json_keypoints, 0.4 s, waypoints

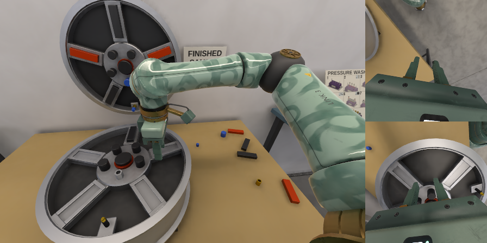R 475 -144 225, 1 0 -100, -84 55 -1, 38. L 385 423 269, -1 0 -100, -28 96 0, 35. Base. Head -32 34. Camera 186 -46 529, 71 -44 -56, -52 -85 0
{"right": {"points": [473.8, -144.6, 345.4, 499.2, -160.1, 225.6, 450.8, -128.2, 225.2]}, "left": {"points": [385.7, 423.1, 388.6, 377.4, 449.2, 268.6, 392.5, 396.5, 268.6]}, "base": [0.0, 0.0, 0.000], "head": [-0.553, 0.593]}

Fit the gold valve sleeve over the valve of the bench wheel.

{"right": {"points": [416.6, -256.9, 323.3, 440.8, -273.2, 203.4, 392.4, -241.3, 203.3]}, "left": {"points": [385.7, 422.9, 388.6, 377.4, 449.2, 268.7, 392.5, 396.5, 268.6]}}
